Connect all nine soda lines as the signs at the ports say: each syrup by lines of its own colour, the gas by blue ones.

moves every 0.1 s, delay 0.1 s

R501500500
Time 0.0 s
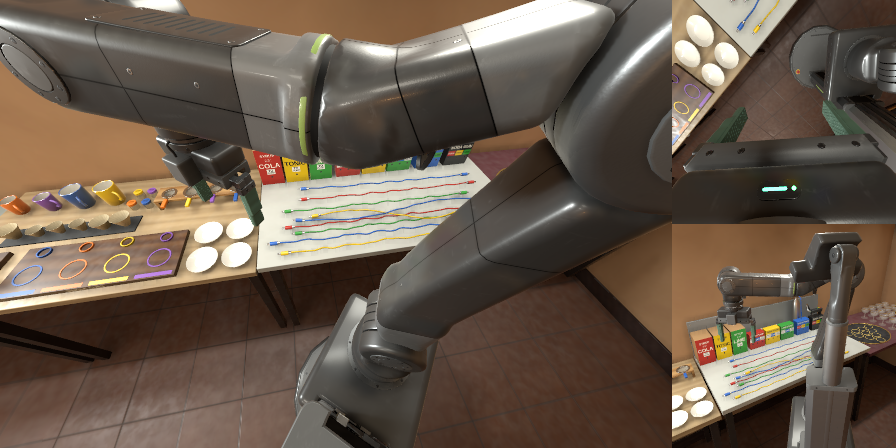C550 R456570316500600500587500451110e539506276 E529550

B502498504
B508494513
B515488525
B523483538
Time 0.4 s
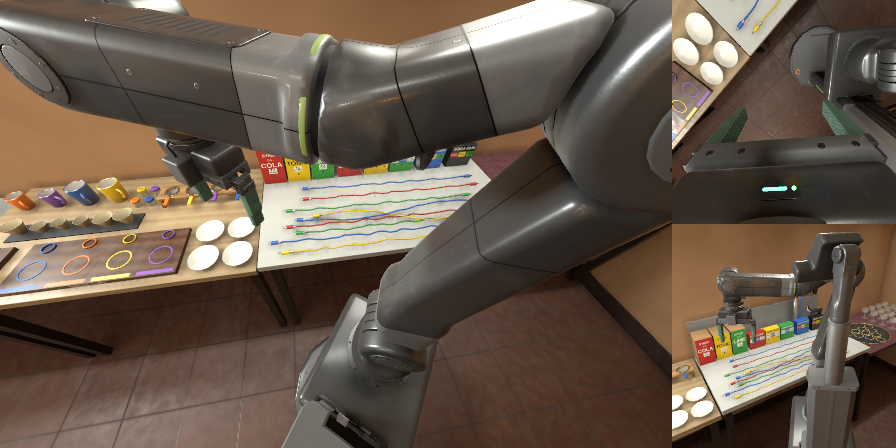C550 R456570316500600500587500451110e539506276 E529550

B530478549
B537474558
B541471566
B544469572
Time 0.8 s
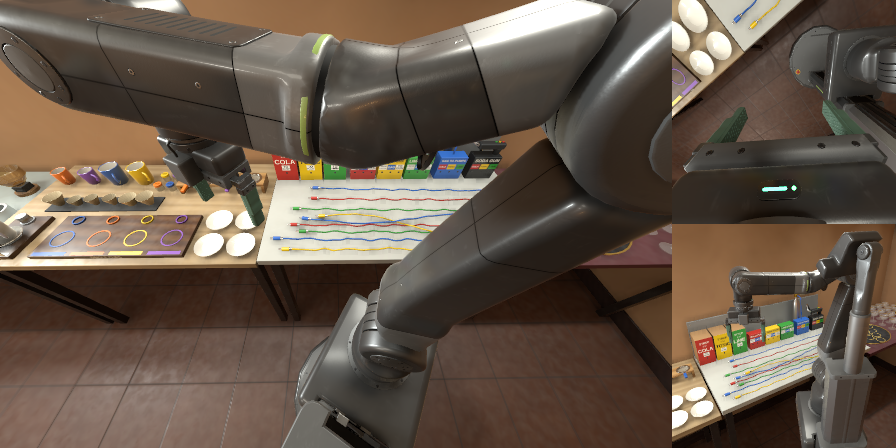C550 R457570316500600500587500451110e538506275 E529550

B546468575
B548467576
B547467575
B545469572
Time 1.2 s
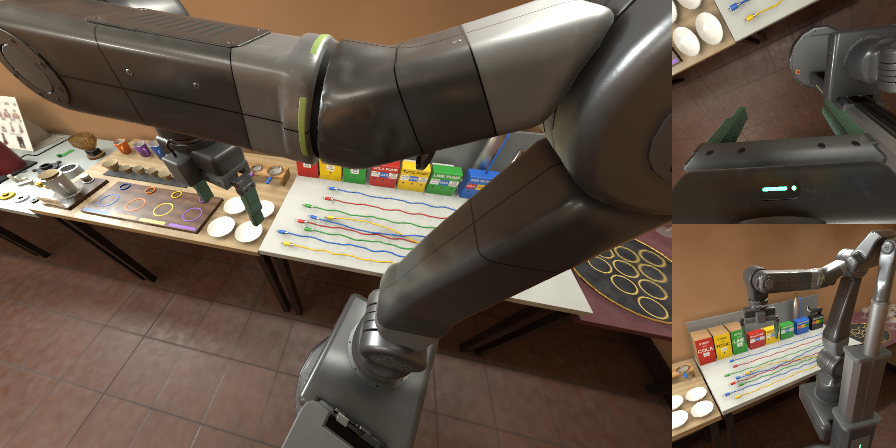C550 R456570316500600500587500451110e537506274 E529550

B541472567
B536475560
B530478550
B524482539
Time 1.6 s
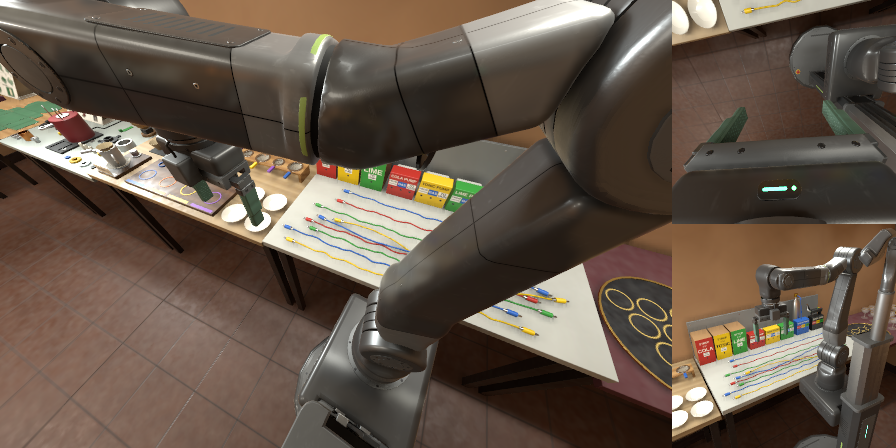C550 R456570316500600500587500451110e537506275 E529550

B517487527
B509493514
hold
hold
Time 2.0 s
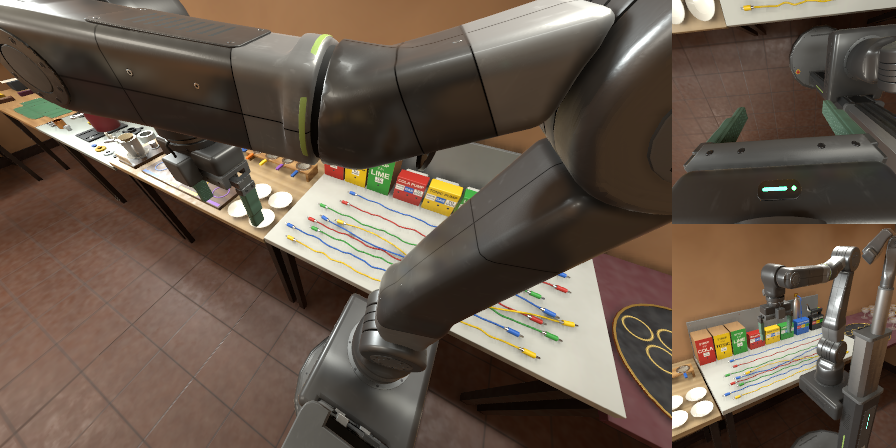C550 R456570316500600500587500451110e539506275 E529550

hold
hold
hold
R501501500
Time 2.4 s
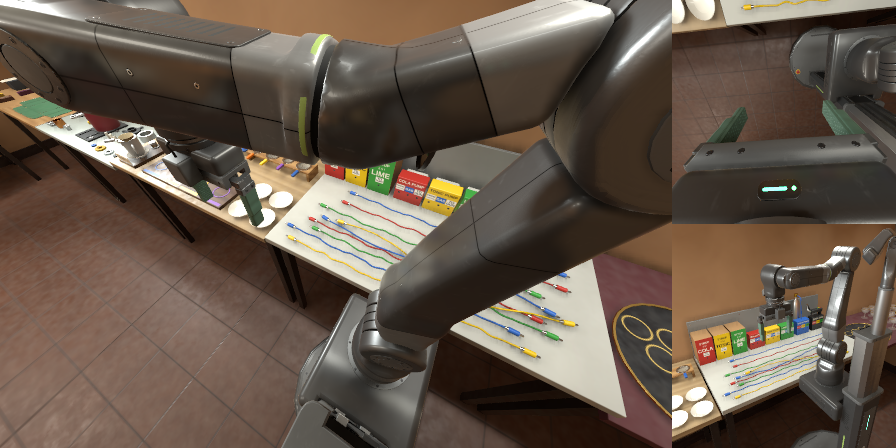C550 R456570316500600500587500451110e539506276 E529550

R501506500e500507500
R501514500e500515500
R501520501e500520500
R501524501e500521500
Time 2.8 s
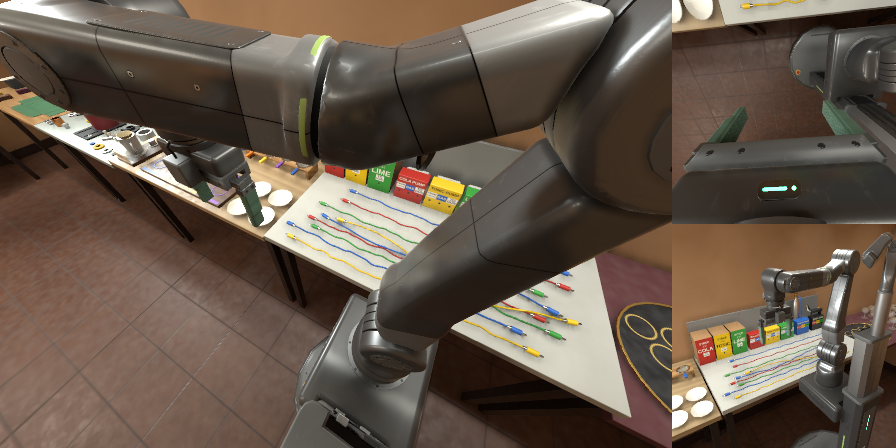C550 R456571316500600500587500451110e539505276 E529550

R501526500e500521500
R501523500e500521500
R501521500e500521500
R501520500e500521500
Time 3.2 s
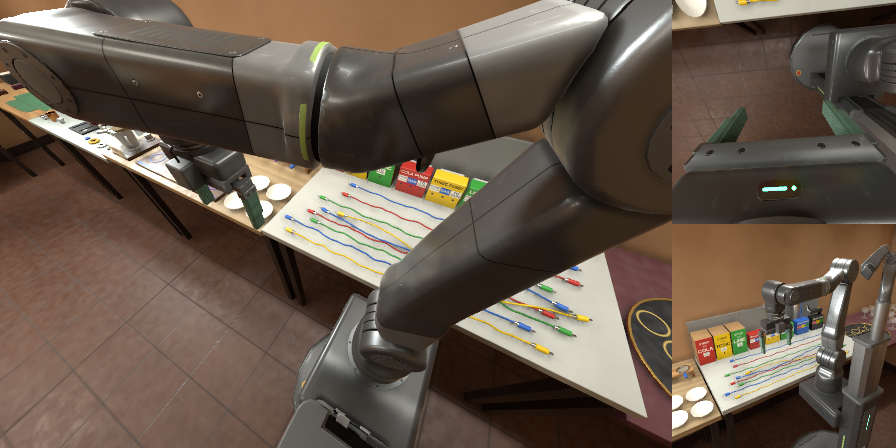C550 R456572316500600500587500451110e539505276 E529550

R501519500e500521500
R501519500e500521500
R501521500e500521500
R502521500e500521500
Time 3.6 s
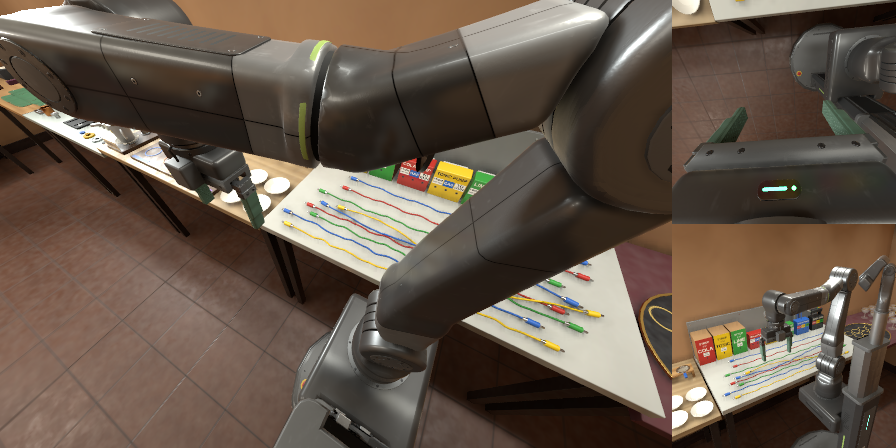C550 R456572316500600500587500451110e539505276 E529550

R501519501e500521500
R501515501e500521500
R501509500e500515500
hold
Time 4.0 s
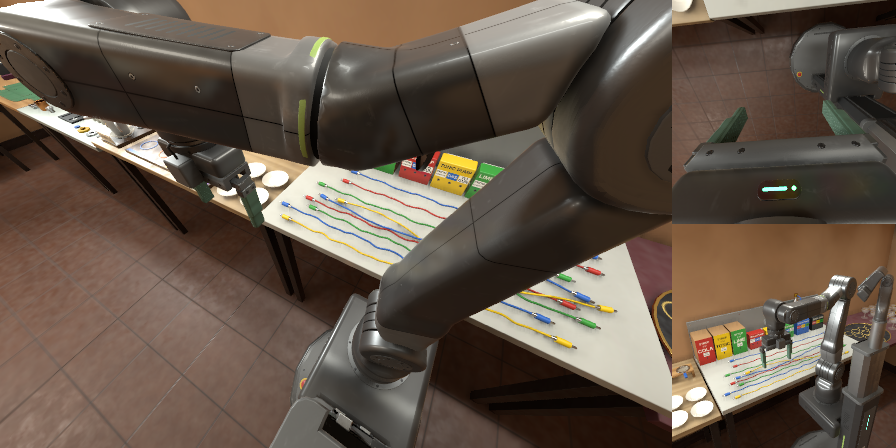C550 R456571316500600500587500451110e539505276 E529550

hold
hold
hold
E499500
E483498
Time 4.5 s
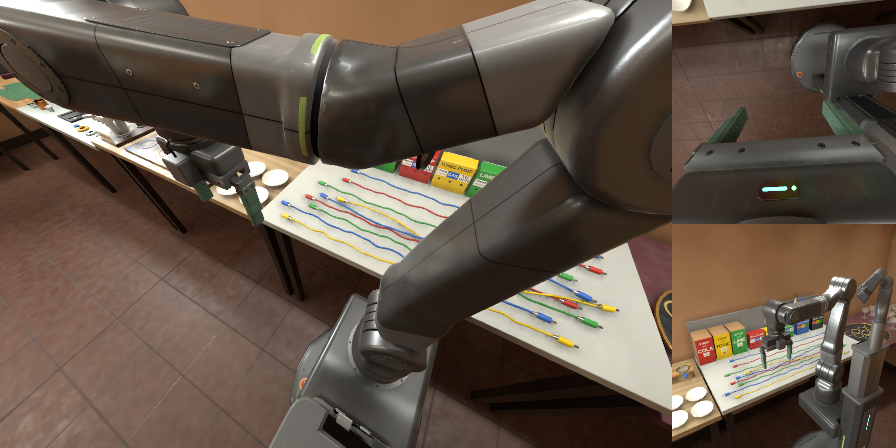C550 R456570316500600500587500451110e539506276 E529550

E455494
E424490
E405487
E406487
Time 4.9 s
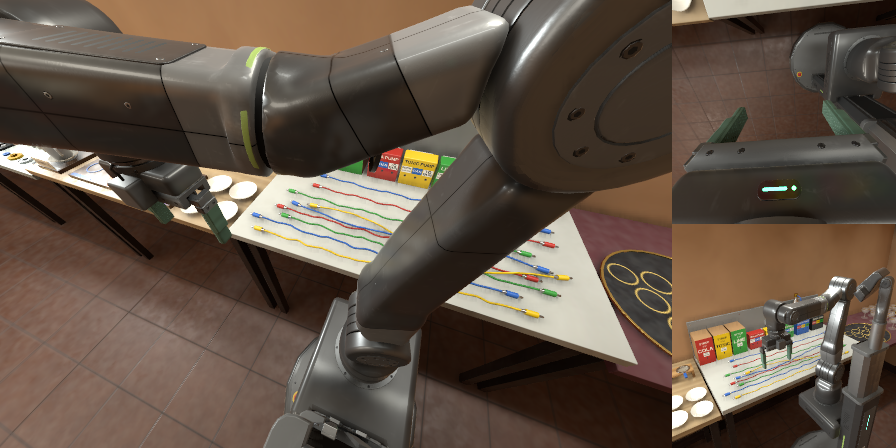C548 R439571304500600500595500470110e529507282 E517548

E429490
hold
hold
hold
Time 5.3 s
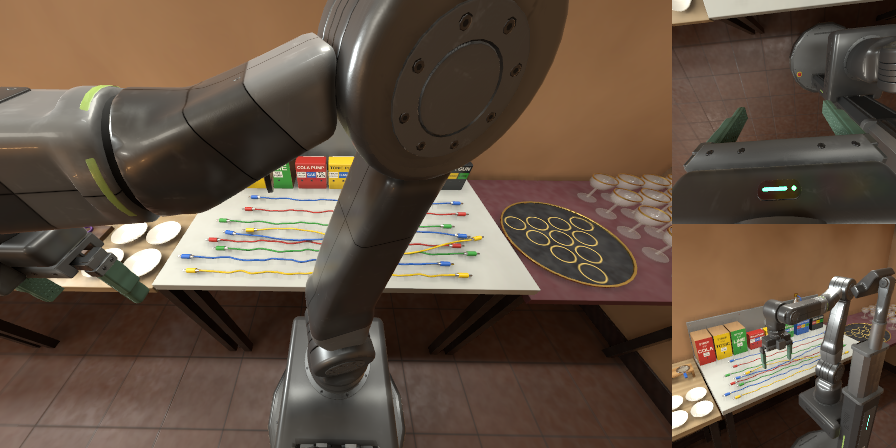C546 R420572283500600500600500499110e512508287 E500546

hold
hold
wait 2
R501501522502501500500
R501502543503502500500
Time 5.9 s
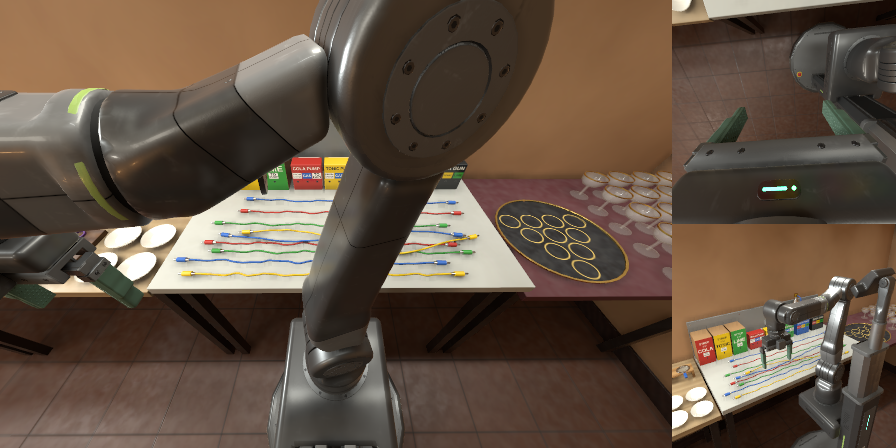C546 R419572283500600501600500500110e511508288 E500546

R502503554504502499500
R502503556504502499500
R501503556504502499500
R502502556505502500500
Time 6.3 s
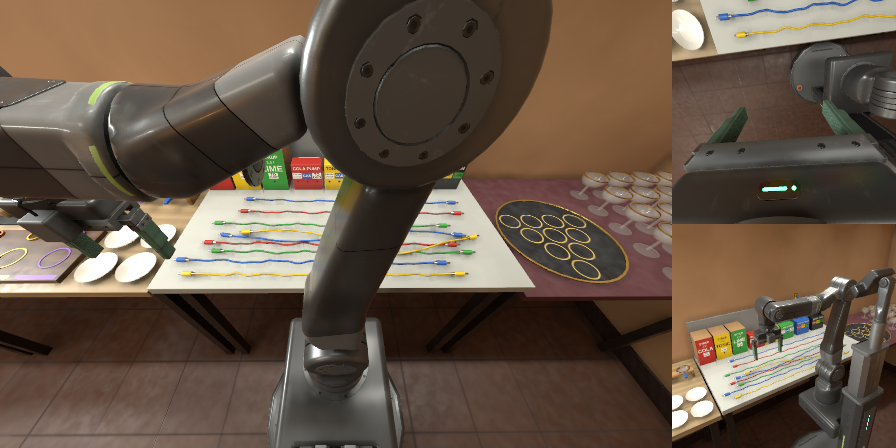C546 R420573306501600505600499497110e510507285 E500546

R503503556505502500500
R506503557505502499500
R510504556505502499500
R514504555506501499500
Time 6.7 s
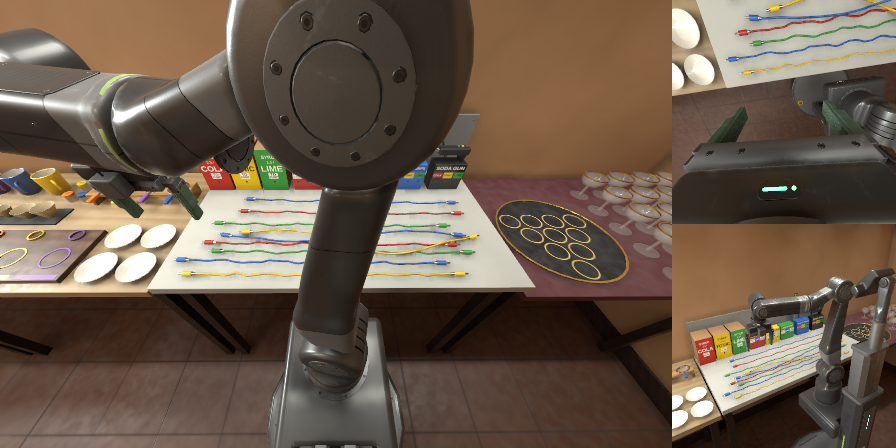C546 R422575329502599511600498494110e504507284 E500546

R519505553506501499500
R523506551505502500500
R528506548505502500500
R532506546505502499500
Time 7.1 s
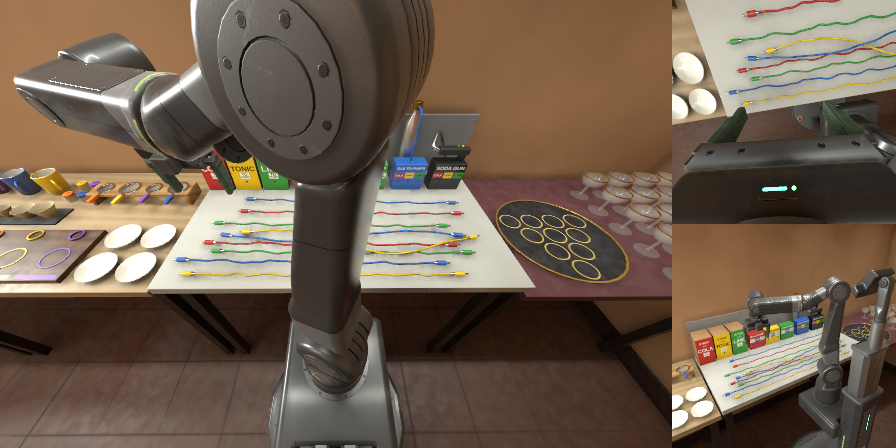C546 R430577352503598518600498491110e501507285 E500546

R535506543505502499500
R538507540505502499500
R541507537505502499500
R543507535505502499500
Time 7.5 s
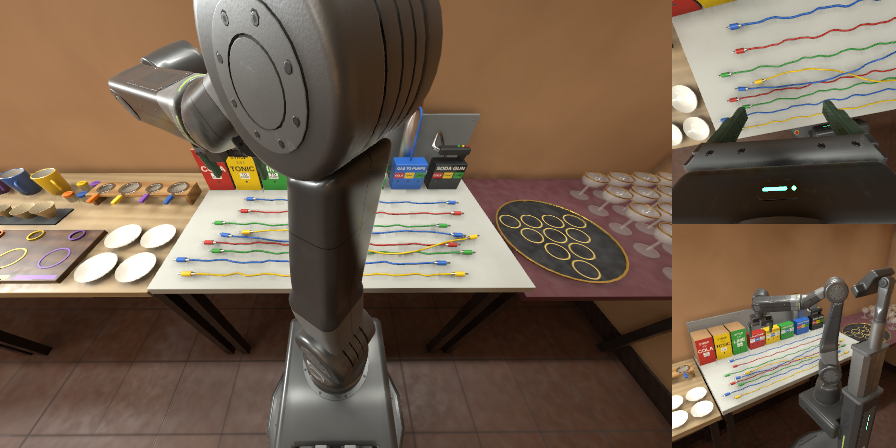C546 R445580370505597524599498488110e500507286 E500546

R545507533505502499500
R547508530505502499500
R548508527505502499500
R549509524505502499500
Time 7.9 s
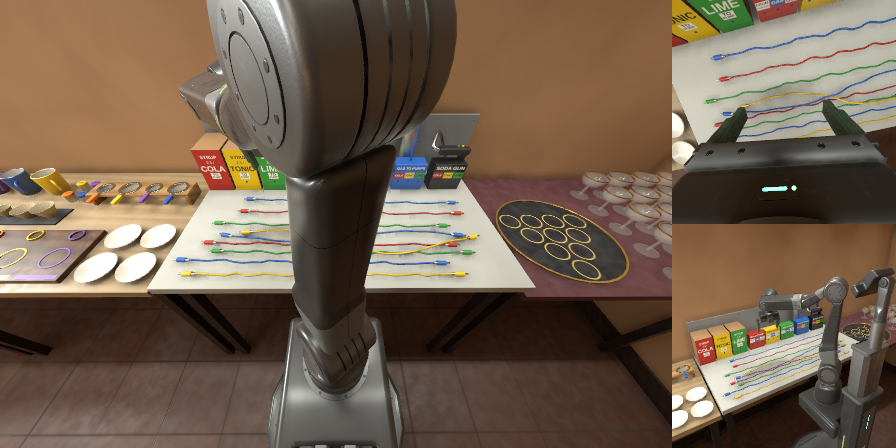C546 R464584383507595530599498485110e501507286 E500546

R551509522505502499500
R552509519505502499500
R552509516505503499500
R552510513505503499500
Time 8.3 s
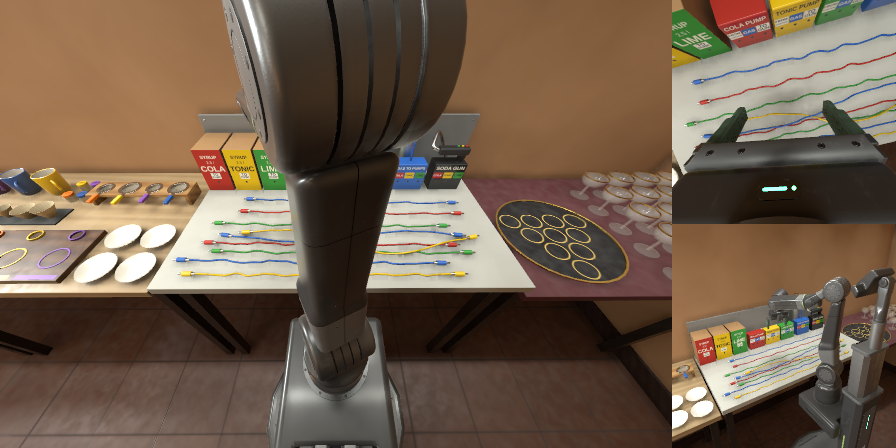C546 R486588392508593536598498482110e501507285 E500546

R553511510505502499500
R554511508504502499500
R554510506504502498500
R554511503504502498500
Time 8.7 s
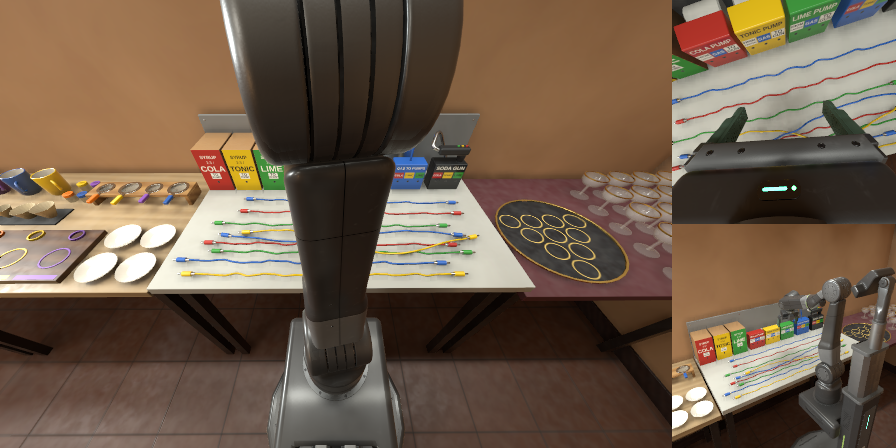C546 R509592397510591541598499479110e501507286 E500546

R554511501505502499500
R554511499505502499500
R554511497504502499500
R554511497504503499500
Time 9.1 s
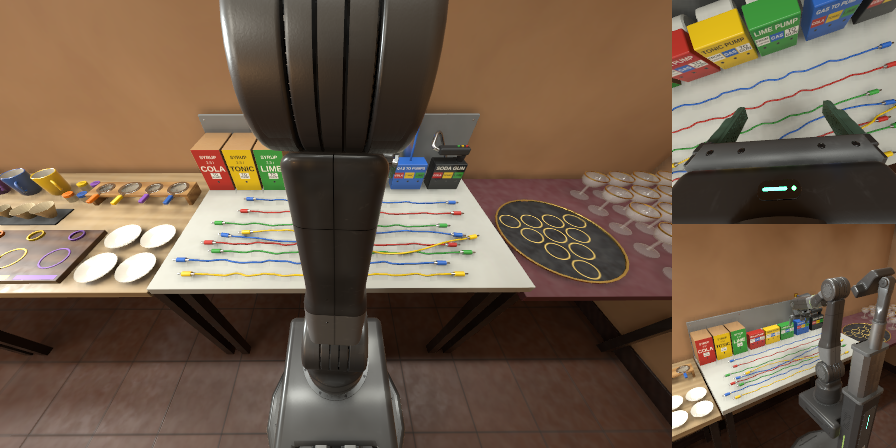C546 R532597397512587547597499476110e501507288 E500546

R554511497504503499500
R554511496504502498500
R554511496505502498500
R552511496504502499500
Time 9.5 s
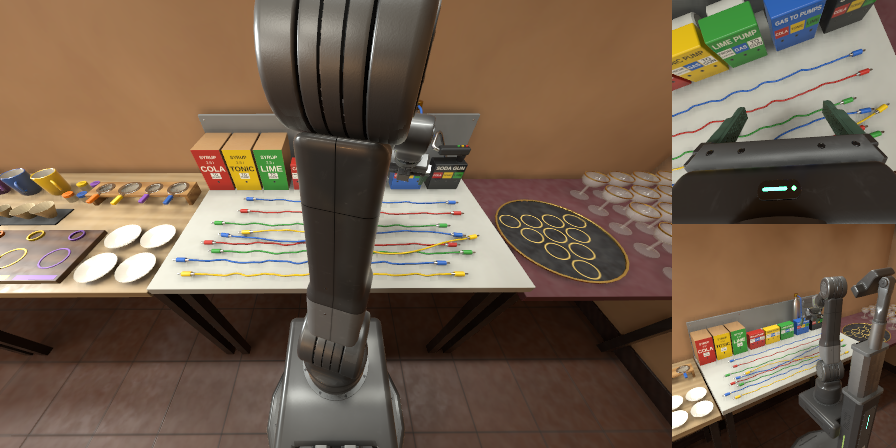C546 R555602395515584552596499473110e504508295 E500546

R549510497504502499500
R543509497503502499500
R526505498502502499500
hold
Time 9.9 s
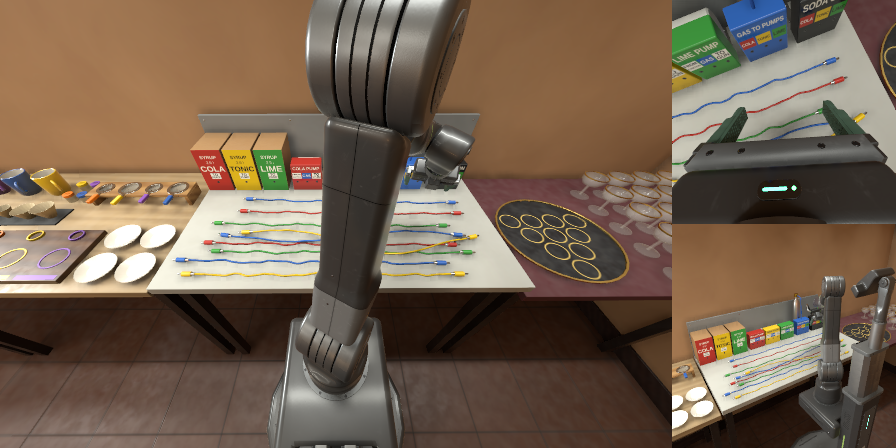C546 R575607394517581556596500471110e511509302 E500546

R499499499
hold
hold
hold
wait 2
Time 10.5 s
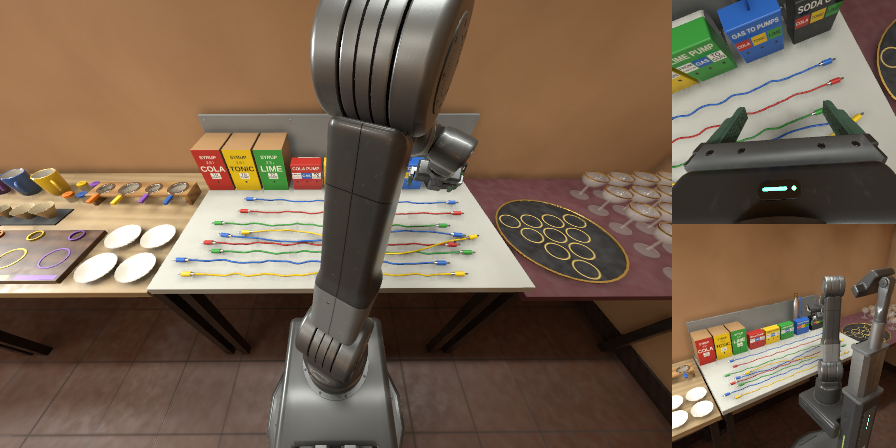C546 R576607394518581556595500470110e512509303 E500546

hold
R499499499
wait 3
R507505506499508501460
R515512512499516502460
R518515516498519503460
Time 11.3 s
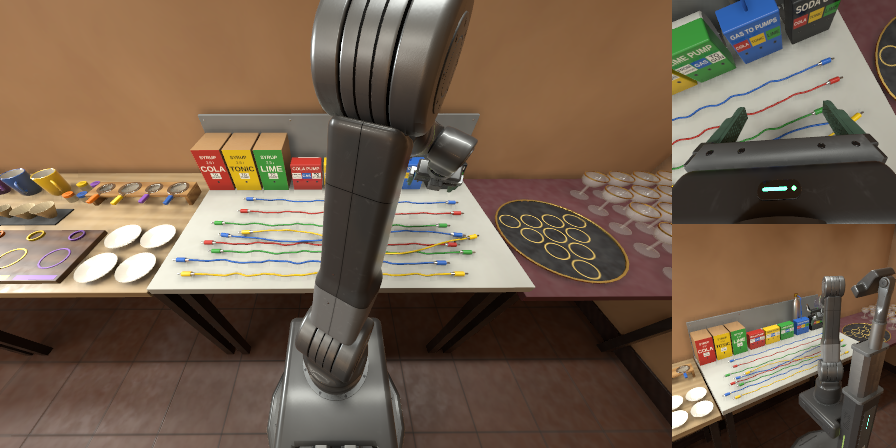C546 R577607395520581555594500466110e513510305 E500546

R519514515498519502500
R518514514499519502500
R518514514499519502460
R518513514498519502460
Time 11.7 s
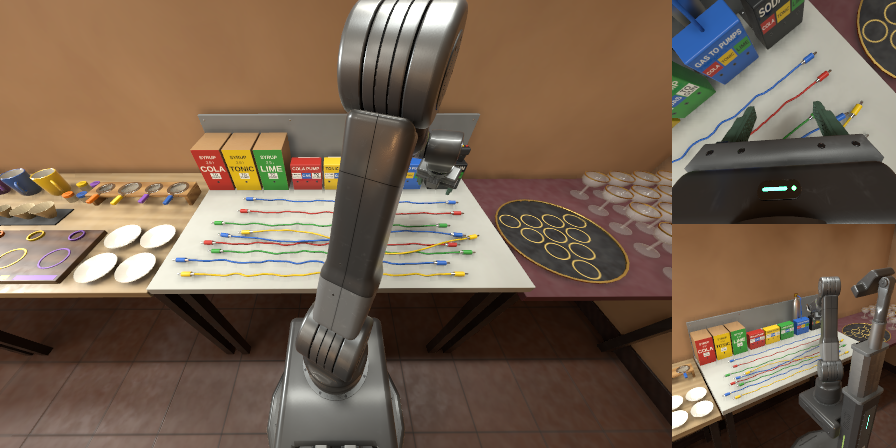C546 R585614401531584545580503441071e518513316 E500546

R518513514499519502460
R518514513499520502461
R518514513498520502500
R518513514498519502500
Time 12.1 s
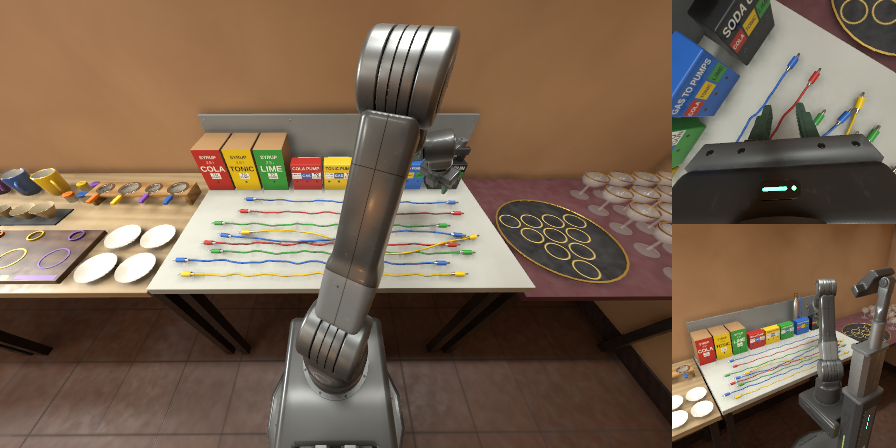C546 R593620407539586533560503420027e523519328 E500546

R518513513499519502500
R518513513499519502500
R518513513499519502500
R517513513499519502500
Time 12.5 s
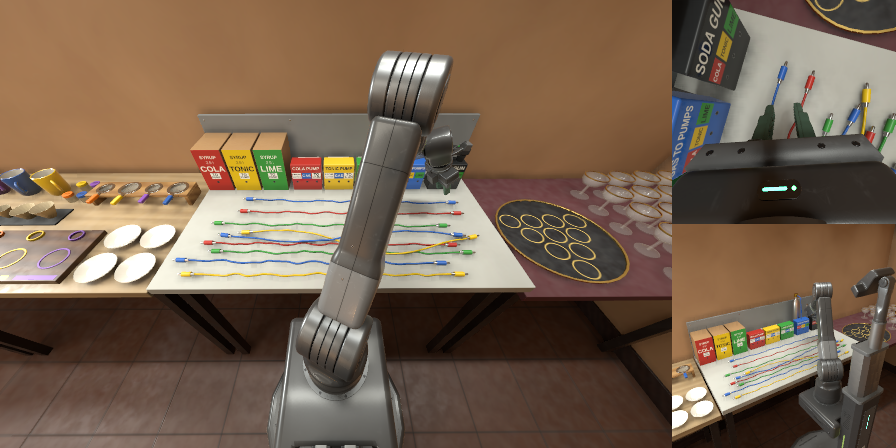C546 R602627414543588518534502406027e529527341 E500546

R517513513498519502500
R516512512498517502500
R514511510499515502500
R508506506500509501500
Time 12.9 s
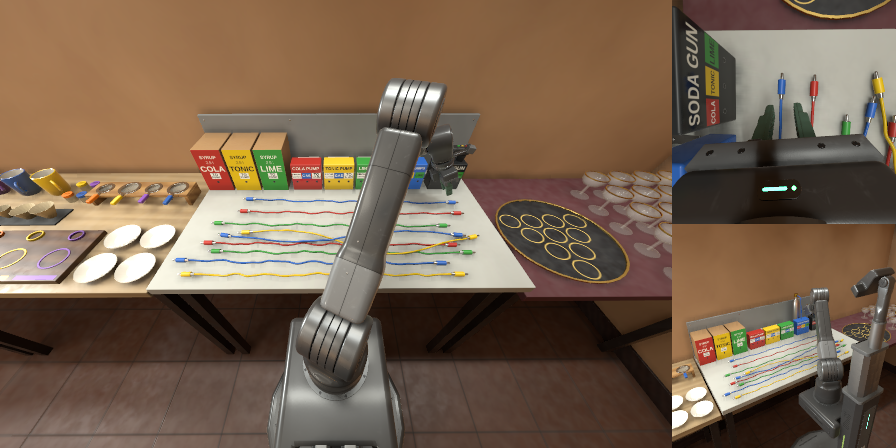C546 R609633420543590503507500400027e535538352 E500546

R502501502500503500500
R499498499
hold
hold
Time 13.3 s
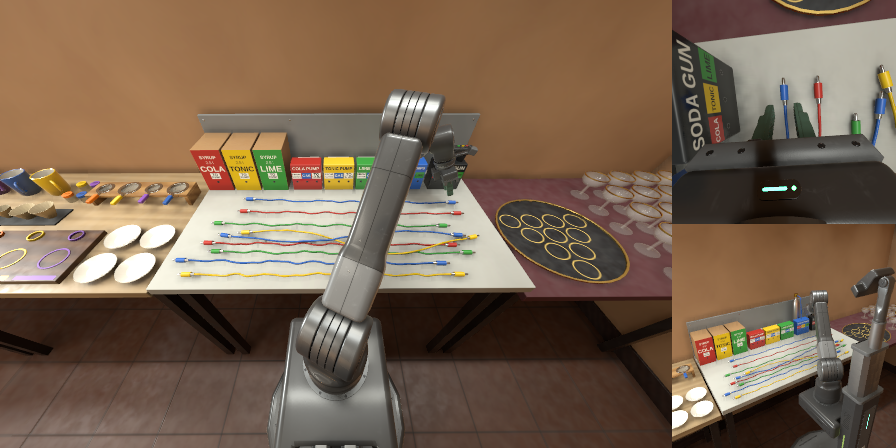C546 R612635421542591499498500400027e537542355 E500546

hold
R508515499500501500500
R516531498500502500500
R517535498
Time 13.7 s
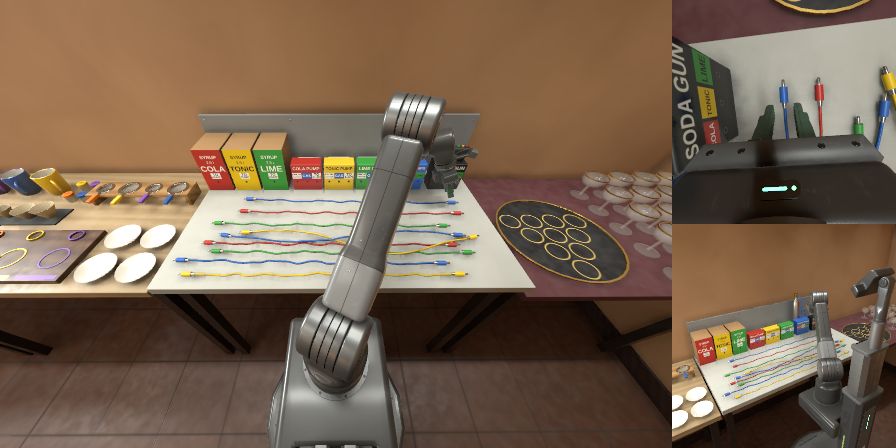C546 R614639421542591499497500400027e538543356 E500546

R512526499
R506514499
hold
hold
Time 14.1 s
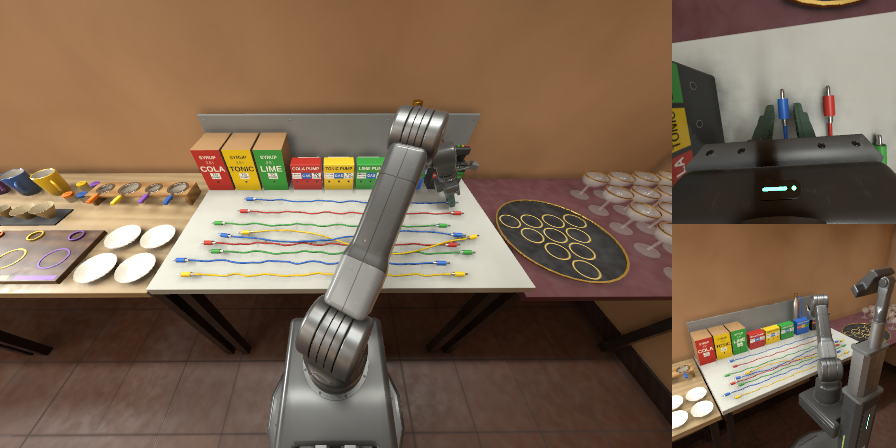C546 R619649421542591499497500400027e543550360 E500546

R499501499500500500473
hold
hold
hold
hold
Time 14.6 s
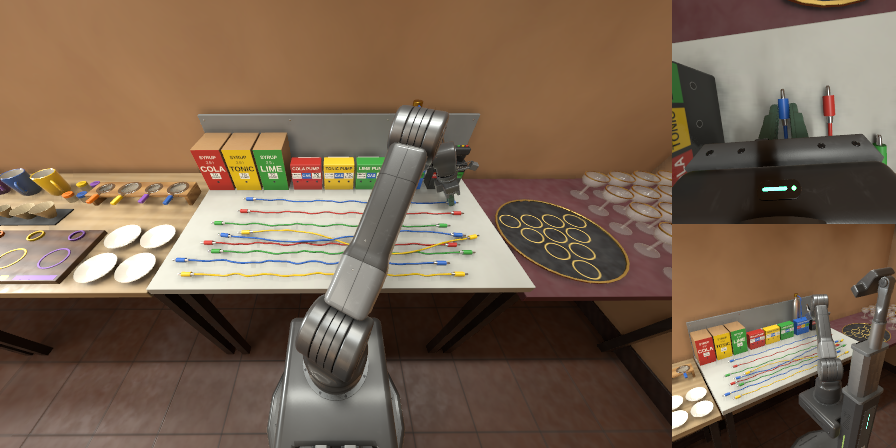C546 R619649421542591499497500400014e543550360 E500546

hold
R499494499500497500500
R497481500500492500500
R495471500500487500500
R492470500500484500500
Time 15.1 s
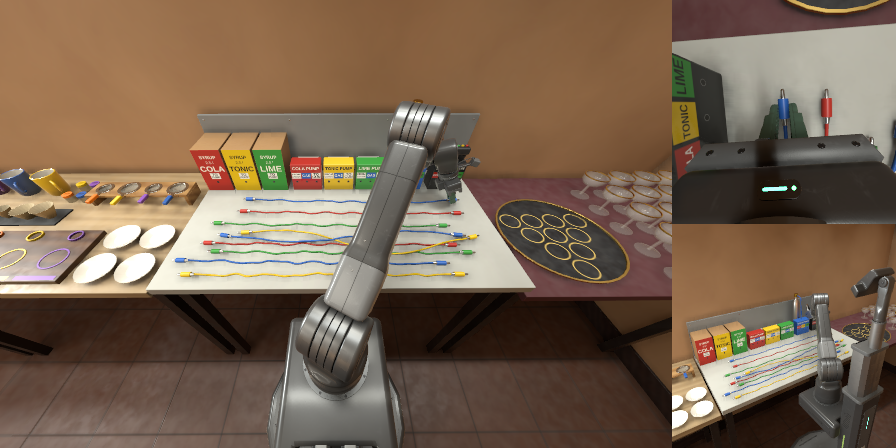C546 R618644421542591502505500400014e542548358 E500546

R489475500500482500500
R484478501500481500500
R479483501500481500500
R475488502501482500500
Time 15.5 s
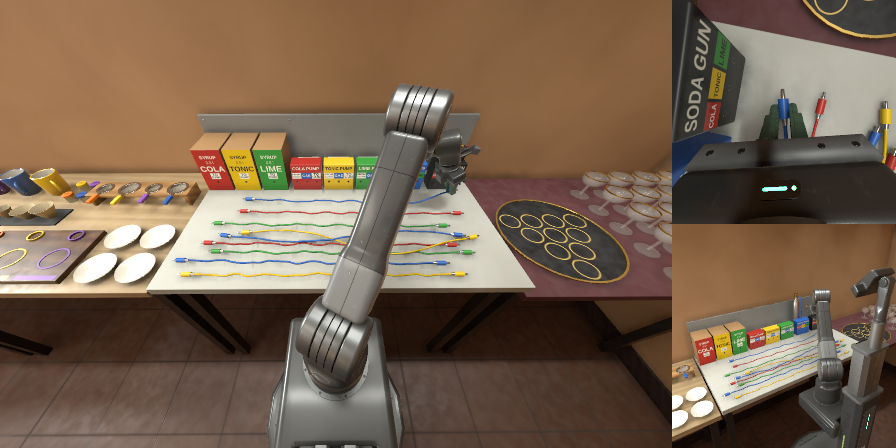C546 R613634422540591513532500405014e538539352 E500546

R474491502501482500500
R474493502500481500500
R473495502500481500500
R472496502500482500500
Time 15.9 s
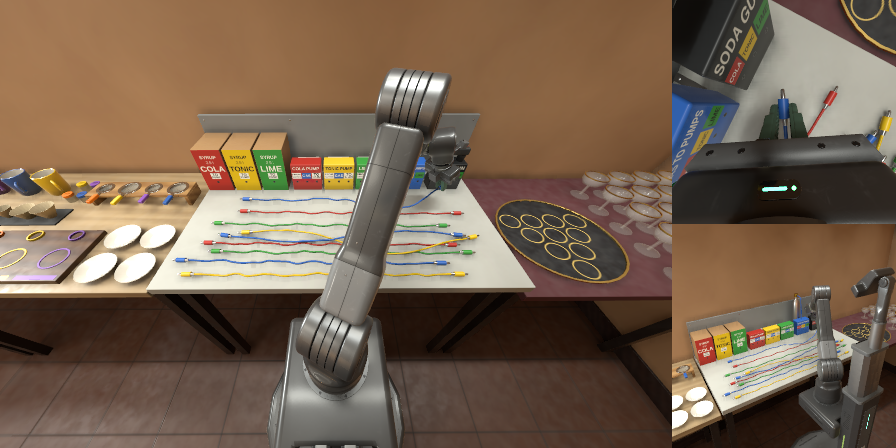C546 R602631423535590524557500418014e532532346 E500546

R473497502500482500500
R473498502500481501500
R472500502500481501500
R472500502500482500500
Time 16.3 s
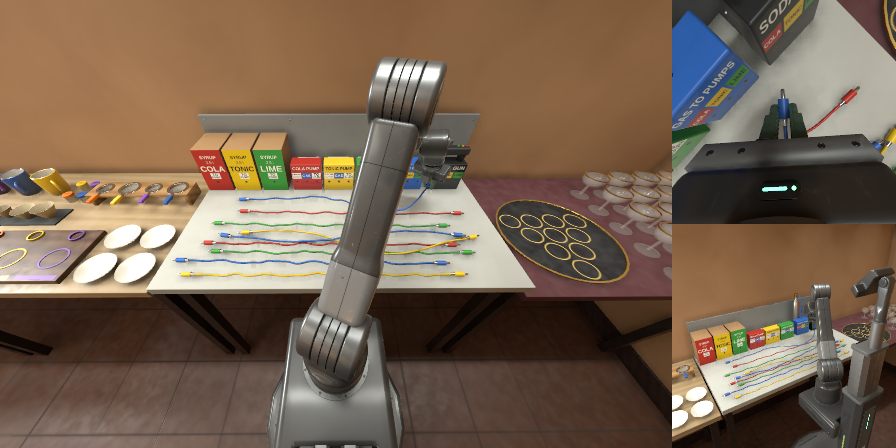C546 R590630424526591533578500437014e528528343 E500546

R473502501500482500500
R473503502500481500500
R473504502500481500500
R473505502500482500500
